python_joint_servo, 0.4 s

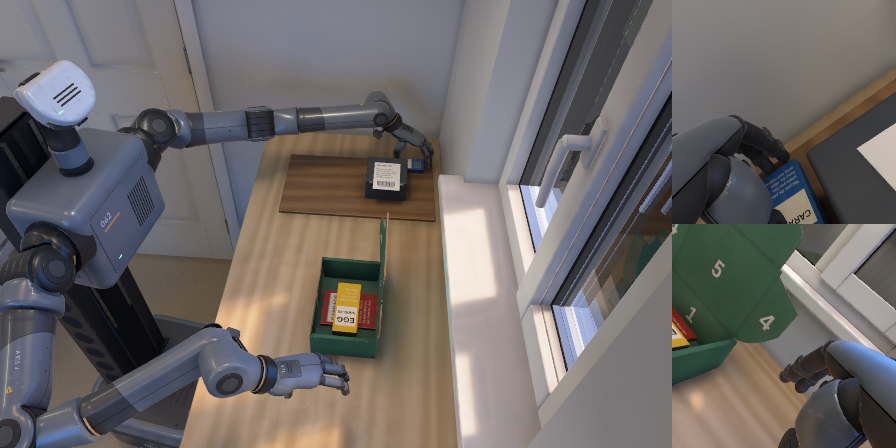R joints 28 70 -24 117 62 -52 20, 621 -235 959, 22 11 -97, 86 45 25, 94, tips 17 -8 123, 29 101 125, 6 102 124, -18 102 121. L joints 48 54 -19 40 66 -53 -11, 706 588 854, 9 -6 -99, -99 -14 -8, 78, tips 17 0 124, 28 -96 125, 6 -94 125, -17 -94 121. Torso joints 579. Base. Camera 766 -642 1896, -16 65 -74, 97 24 0
right.servo_j([0.495, 1.217, -0.419, 2.046, 1.074, -0.904, 0.342])
right.gripper.move(0.094)
right.move_thumb(0.017, -0.008, 0.123)
right.move_index(0.029, 0.101, 0.125)
right.move_middle(0.006, 0.102, 0.124)
right.move_ring(-0.018, 0.102, 0.121)
left.servo_j([0.844, 0.949, -0.337, 0.704, 1.157, -0.921, -0.187])
left.gripper.move(0.078)
left.move_thumb(0.017, 0.000, 0.124)
left.move_index(0.028, -0.096, 0.125)
left.move_middle(0.006, -0.094, 0.125)
left.move_ring(-0.017, -0.094, 0.121)
torso.move(0.579)
base.move(0.000, 0.000, 0.000)

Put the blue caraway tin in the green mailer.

right.gripper.move(0.093)
right.move_thumb(0.017, -0.009, 0.124)
left.gripper.move(0.077)
left.move_thumb(0.017, 0.001, 0.124)
left.move_index(0.028, -0.092, 0.125)
left.move_middle(0.006, -0.095, 0.125)
left.move_ring(-0.017, -0.087, 0.121)
